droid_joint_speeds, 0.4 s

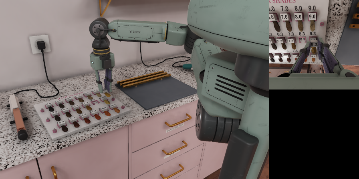R joints 45 107 -85 96 -73 93 54, 738 44 71, -1 -1 -100, -2 -100 1, 21. Torso joints 566. Base. Camera 0 416 476, 73 -52 -45, -58 -82 1

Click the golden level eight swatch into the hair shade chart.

[-0.20, -0.03, -0.07, -0.01, -0.04, -0.07, 0.14, 0.90, 0.000, 0.000, 0.000, 0.000]
